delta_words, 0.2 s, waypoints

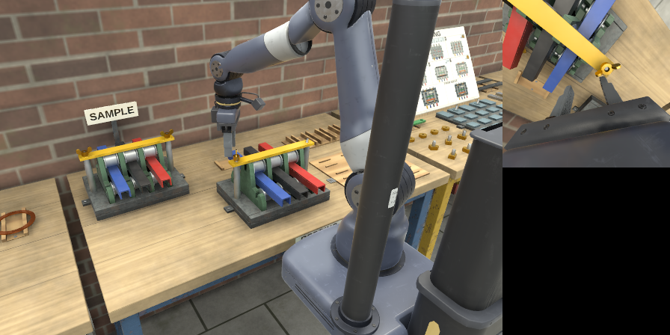R -59 467 932, 0 100 0, -9 0 -100, 52. Base. Camera 633, 0 50 87, 100 0 0

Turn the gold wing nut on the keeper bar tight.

R right 18 away 7 tipaway 0 B500500500
